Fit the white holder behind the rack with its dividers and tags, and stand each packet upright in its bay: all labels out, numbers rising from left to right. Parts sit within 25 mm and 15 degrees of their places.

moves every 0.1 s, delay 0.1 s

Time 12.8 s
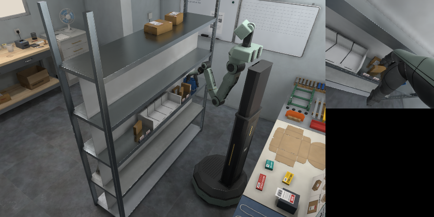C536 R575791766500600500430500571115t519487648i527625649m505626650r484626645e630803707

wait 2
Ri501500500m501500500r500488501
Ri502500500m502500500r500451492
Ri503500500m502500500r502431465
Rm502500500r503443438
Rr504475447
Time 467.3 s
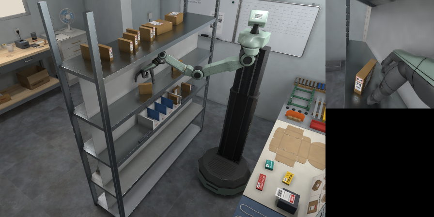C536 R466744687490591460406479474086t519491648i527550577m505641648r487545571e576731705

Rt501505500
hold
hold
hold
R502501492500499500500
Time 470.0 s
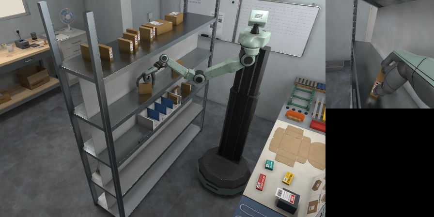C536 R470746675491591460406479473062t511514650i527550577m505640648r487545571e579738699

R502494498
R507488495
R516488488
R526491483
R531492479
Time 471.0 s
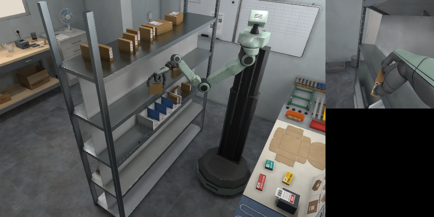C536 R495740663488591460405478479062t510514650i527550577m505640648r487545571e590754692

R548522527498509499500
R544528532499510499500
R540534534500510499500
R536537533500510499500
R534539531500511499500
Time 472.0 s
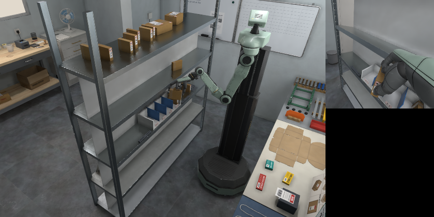C536 R537777697473590466404478519062t510514650i527550577m505640648r487545571e643787694

R529545529501510500500
R528545528501509499500
R526547528501508499500
R524549528501508499500
R521550527501507499500
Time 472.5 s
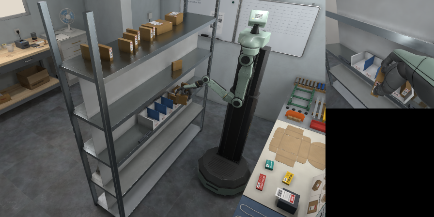C536 R552802713468590471409479534062t510514650i527550577m505640648r487545571e668790685

R518550528502507500500
R510547529502508500500
R502542529501507499500
R493529524501506499500
R488515517
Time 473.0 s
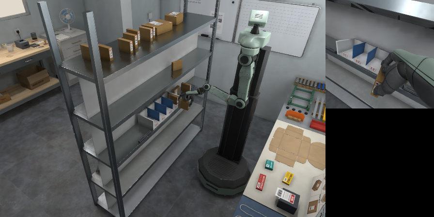C536 R558828728465591476414479546062t510514650i527550577m505640648r487545571e674789680

R491505509501502500500
hold
hold
hold
R490499506498502499500
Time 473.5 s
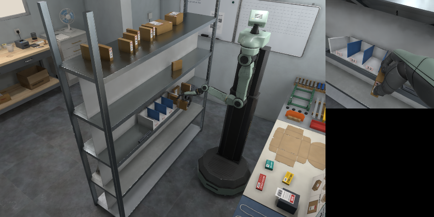C536 R555830732465591478415479548062t510514650i527550577m505640648r487545571e671789682

R479498512495503498500
R473498517496502498500
R471499520498501499500
R470499520
R471498520
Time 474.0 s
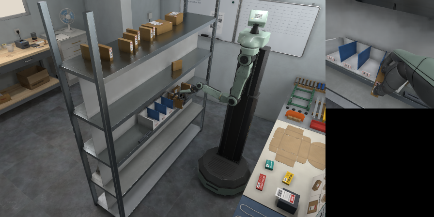C536 R543830740466590474416484552062t510514650i527550577m505640648r487545571e660789691

R471498520
R470499521
R470499521
R472500519
R479504514
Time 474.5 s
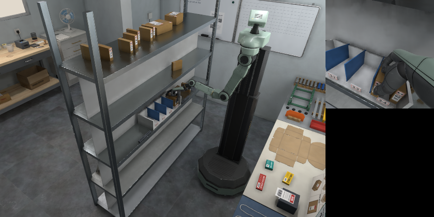C536 R526829751467590473416484552062t510514650i527550577m505640648r487545571e644786703

R487508509
R495514504
R499518501
R500516500
R500511500
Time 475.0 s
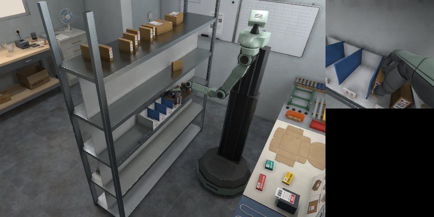C536 R521837755467590474416484552062t510514650i527550577m505640648r487545571e637783708

R501506500
R501502500
hold
hold
Rt506496501m500507497
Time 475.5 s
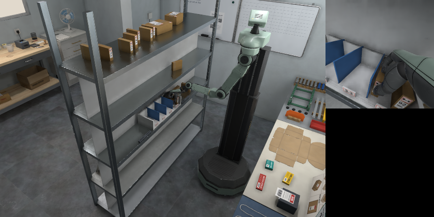C536 R521838755466590474416483552062t510515650i527550577m506640648r487545571e637783708

Rt506499502
Rt505501501m500507497
Rt505493500m500503499
Rt504487499m500501501
Rt504488499m500499501
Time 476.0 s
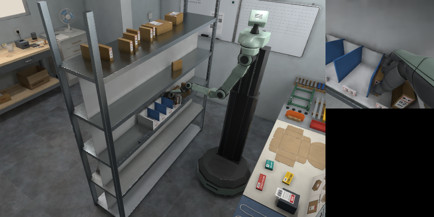C536 R521839754466590474416483552069t518510652i527550577m506646645r487545571e637783708

Rt502493499m500499501
Rt501496500m500500501
hold
Rt500499500m499503499
Rm499504498
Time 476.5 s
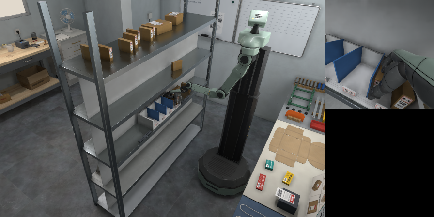C536 R521839755466590474416483552080t521499650i527550577m506645647r487545571e637783708

hold
R500499501m500503498
R504491508m500503498
R508481515m500503498
R511473521
R514468523m500505498
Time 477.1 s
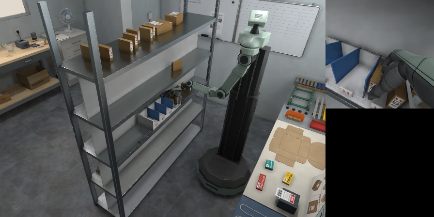C536 R523834759466591474416483552080t521499651i527550577m506645646r487545571e638783708

R518468518502498501500m500505498
R523471508505496503500t500493498m500500501
R533470497507495504500t499489497m500497501
R542468488508495504500t499488497
R546467482508494504500t500492498m500498501
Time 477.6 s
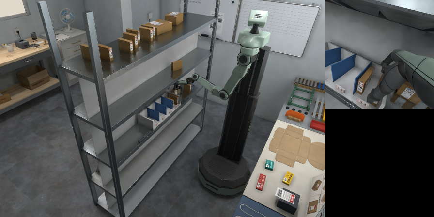C536 R537816764463591480415475546089t520491649i527550577m506647645r487545571e645785707

R548466479508494504500t500495499
R549466478508494503500
R547465477507493502500
R545462479508492502500
R542458482510490502500t500499500
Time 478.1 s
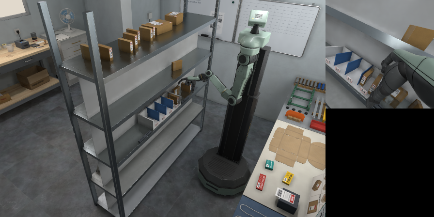C536 R563797753458590491413463531096t520484646i527550577m506647646r487545571e662789692

R531453490512488501500
R518449499514487500500
R504447508516485499500
R494448515517483499500
R488450519517483499500
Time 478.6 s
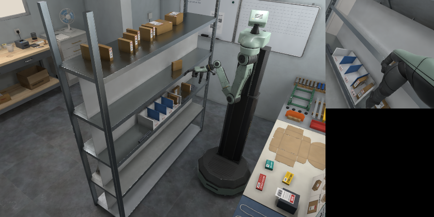C536 R574769752456590506410456499096t520483646i527550577m506646646r487545571e660789696

R485453520517484500500
R482456520516485500500
R478460522515486499500
R474463525513487498500
R470468529513487497500
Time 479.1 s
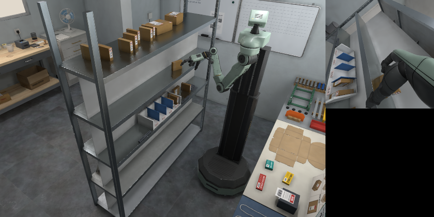C536 R563745765454586521415464460096t520483646i527550577m506646646r487545571e642778727

R467472531513487497500
R472484527511489498500
R480497519509492498500
R490502510505496499500
R498501502502499500500
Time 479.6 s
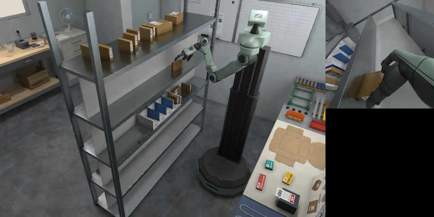C536 R549736779454584528425479438096t520483646i527550577m506646646r487545571e626761744

R501500500
hold
R500501500t500504501m500495501
hold
Rm500496501
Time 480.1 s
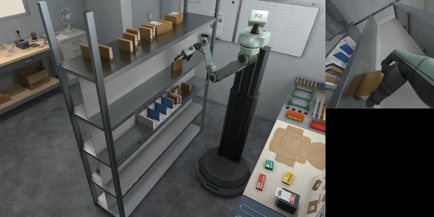C536 R549736779453584529425479438092t520485647i527550577m506643647r487545571e626761744

Rt500501501m500498501
Rt500501501
hold
Rt499500500
Rt500499500
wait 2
R495506503
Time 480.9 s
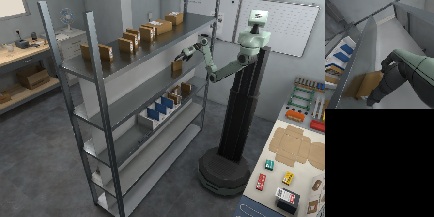C536 R549736779453584529425479438089t520487647i527550577m506640648r487545571e626761744

R490512506500501500500
R487516508499502501500
R486517508
R487517509
R489516511
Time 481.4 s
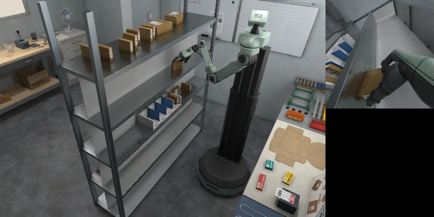C536 R543743782453584528424478439090t520487647i527550577m506640648r487545571e625762742

R493515512500501500500
R496512511
R499507506
hold
hold
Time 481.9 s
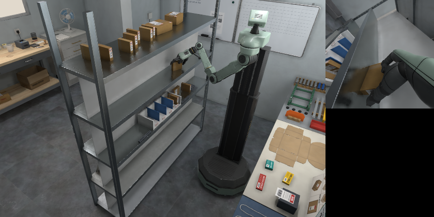C536 R540750788454584528423478440090t520487647i527550577m506640648r487545571e626763742

R500499500
Rt498502500m500494502
Rt496508502
Rt495518503m500495501
Rt494515503m500497501
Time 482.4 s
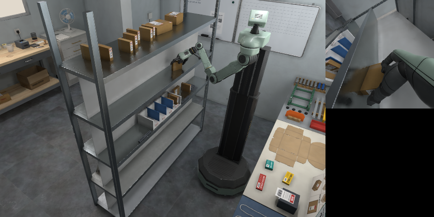C536 R540750788454584529423478440085t518490648i527550577m506636649r487545571e626763742

Rt497515502m499496500
Rt496514501m499495501
Rt495515501m499493502
Rt495514501m500492502
Rt497513501m500492502
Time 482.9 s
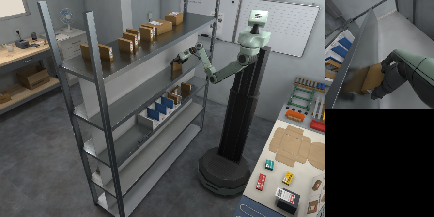C536 R540750788454584529423478440072t511503650i527550577m504638648r487545571e626763742

Rt502512501
Rt506511502m500490503
hold
hold
R500488499
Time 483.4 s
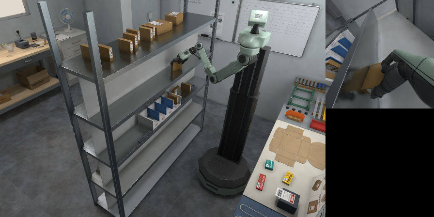C536 R540750788454584529423478440072t514504651i527550577m504638648r487545571e626763742

R500475499
R501468499
R502469497498501500500
R505477486495503498500
R510488472493505497500
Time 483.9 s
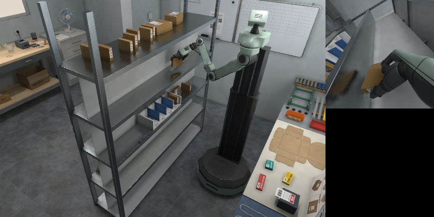C536 R540738787454584528423478441071t516504651i527550577m504638648r487545571e622757746

R514499457492507497500
R518508446491508496500
R518515442491509496500
R517520442492509496500
R515526444493510496500
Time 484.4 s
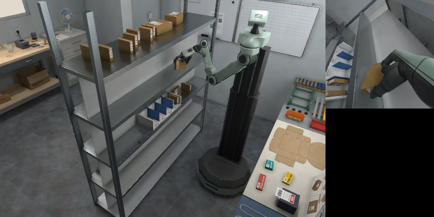C536 R548738763463590521414475456071t516504651i527550577m504638648r487545571e623766735

R512531447493512495500
R507537450493514495500
R503542454495516494500
R499546460497518493500
R495547466498518493500
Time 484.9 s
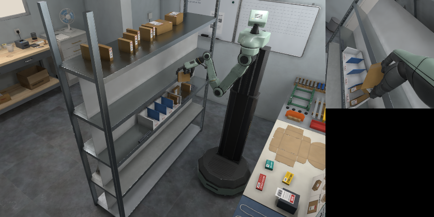C536 R554757734476595518404479482071t516504651i527550577m504638648r487545571e633781709

R494547470500517493500
R494546472502516493500
R493546472504516493500
R491548471505515493500
R490550470506514494500
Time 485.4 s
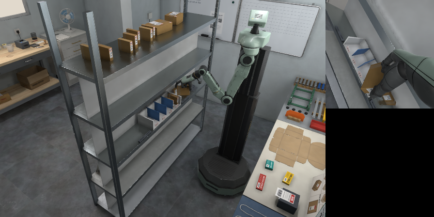C536 R552783718497597524401493515071t516504651i527550577m504638648r487545571e646787691

R487553470507513496500
R484554471509512498500
R481552474510510501500
R480549477509509503500
R480543482509508504500
